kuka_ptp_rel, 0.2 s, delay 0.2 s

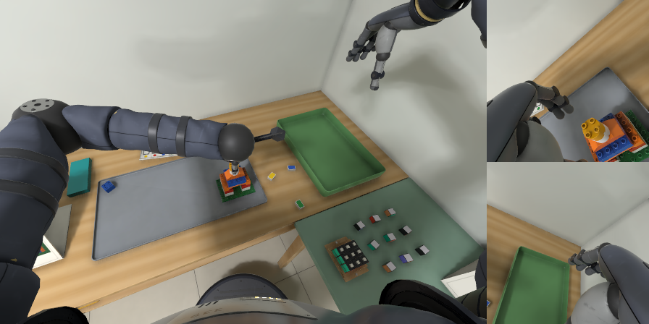R joints 78 57 -43 109 -112 101 -141, 533 -300 433, 0 0 -100, 100 0 0, 96, tips 15 -12 123, 21 106 124, 4 106 125, -13 107 122, -28 104 102. L joints 84 17 -98 113 46 -98 111, 479 9 194, 1 2 -100, -97 -26 -1, 61, tips 15 -9 124, 24 -84 125, 6 -85 125, -10 -41 62, -22 -40 56. Torso joints 713. Camera 124 -6 666, 59 -4 -81, -7 -100 0

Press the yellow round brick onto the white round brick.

R: PTP_REL {A1 -0.66, A2 0.19, A3 -0.13, A4 0.21, A5 -0.28, A6 -0.59, A7 0.07}
L: PTP_REL {A1 5.28, A2 1.63, A3 -4.39, A4 8.53, A5 3.67, A6 1.01, A7 7.95}
L: GRIP(62.1)
L: SET_ring({ring_x 0.0, ring_y 0.4, ring_z 1.6})
SET_torso({t1 4.4})
